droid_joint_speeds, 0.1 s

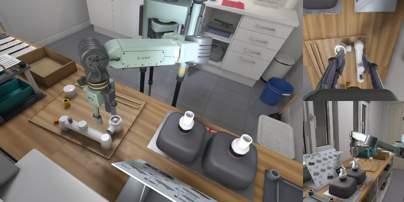R joints -39 110 84 88 70 96 51, 761 -71 180, 0 0 -100, 98 -21 0, 49. Torso joints 610. Base. Camera 1087 167 659, -68 -15 -72, -29 95 7

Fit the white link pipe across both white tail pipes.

[0.64, -0.10, 0.25, -0.31, 0.08, -0.08, -0.38, 0.59, 0.000, 0.000, 0.000, 0.00]
